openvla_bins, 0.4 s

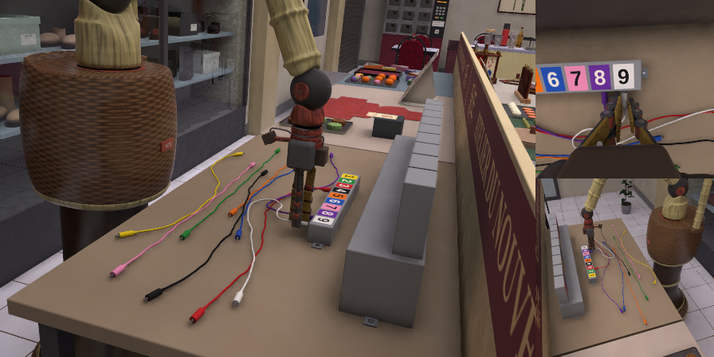R 66 84 1104, -7 94 34, -32 30 -90, 10. Base. Camera 486, 7 -94 -34

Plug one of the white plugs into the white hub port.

140 127 124 128 128 128 1 128 128 128
